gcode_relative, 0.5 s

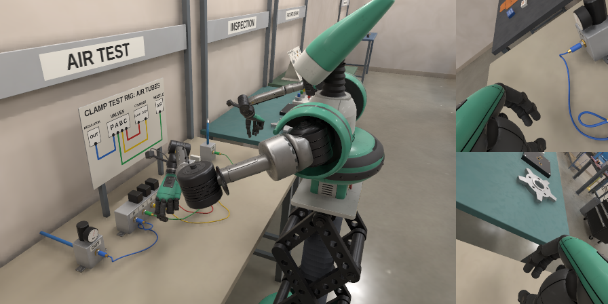R 441 -501 121, 1 -1 -100, -26 -97 1, 24, tips 15 27 124, 24 67 126, 7 66 125, -10 41 66, -22 39 59. L 449 260 116, 1 -1 -100, 20 -98 1, 24, tips 15 -27 124, 24 -67 125, 6 -66 125, -10 -40 66, -21 -39 60. Base. Camera -124 1016 798, 38 -82 -44, -90 -43 1

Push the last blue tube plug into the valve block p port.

T1 G91 G1 X0.0 Y0.0 Z0.0 A0.0 B0.0 C0.0 S24.4
T2 G91 G1 X-3.1 Y0.1 Z1.0 A0.0 B0.0 C0.0 S24.5
